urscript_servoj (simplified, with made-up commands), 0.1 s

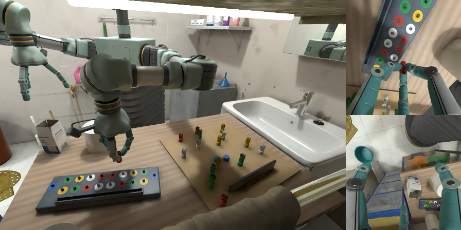R joints 106 25 -83 103 -116 125 126, 449 -81 202, 0 0 -100, 0 100 0, 142, tips 0 -82 147, 71 41 147, -71 41 147. L joints 92 51 -86 96 -127 117 -83, 513 308 80, -1 0 -100, 3 -100 0, 9, tips 0 12 146, 11 -7 146, -10 -6 146. Torso joints 252. Base. Camera 784 590 413, -81 -32 -48, -38 92 3
right: servoj([1.8508, 0.4382, -1.4428, 1.7940, -2.0319, 2.1794, 2.2064])
right: rq_move(0)
right: set_thumb([0.000, -0.082, 0.147])
right: set_index([0.071, 0.041, 0.147])
right: set_middle([-0.071, 0.041, 0.147])
left: servoj([1.6034, 0.8923, -1.5052, 1.6780, -2.2250, 2.0418, -1.4400])
left: rq_move(239)
left: set_thumb([0.000, 0.012, 0.146])
left: set_index([0.011, -0.007, 0.146])
left: set_middle([-0.010, -0.006, 0.146])
set_torso([0.252])
set_base([0.000, 0.000, 0.0000])

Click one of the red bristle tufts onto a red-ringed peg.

left: servoj([1.6144, 0.7312, -1.5297, 1.4249, -2.2235, 2.0141, -1.5184])
left: rq_move(220)
left: set_thumb([0.000, -0.011, 0.131])
left: set_index([-0.019, 0.010, 0.122])
left: set_middle([0.019, 0.010, 0.122])
